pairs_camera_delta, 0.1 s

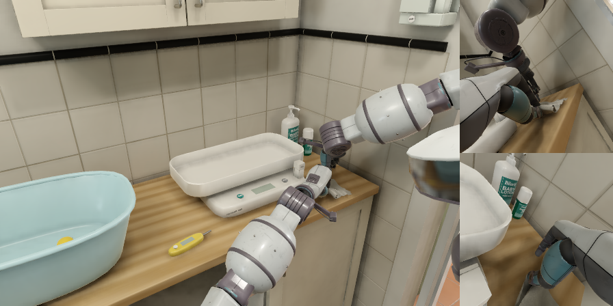R 363 72 1192, 4 82 56, 46 -52 72, 24, tips 21 27 153, 22 89 155, 9 54 93. L 321 119 1085, 40 36 85, -32 92 -24, 0, tips 21 -50 154, 25 -69 156, 9 -56 79. Camera 625, -3 -90 -44

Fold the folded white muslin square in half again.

R: position x=+1 y=-3 z=-1 rotation rx=+0.2 ry=+0.1 rz=-0.4 grip=+3 thumb thumb_x=-2 thumb_y=-3 thumb_z=+0 index index_x=+0 index_y=+0 index_z=+0 middle middle_x=+0 middle_y=+0 middle_z=+0 | L: position x=+0 y=+1 z=+1 thumb thumb_x=+3 thumb_y=-25 thumb_z=-10 index index_x=+5 index_y=+26 index_z=-11 middle middle_x=+0 middle_y=+0 middle_z=+0
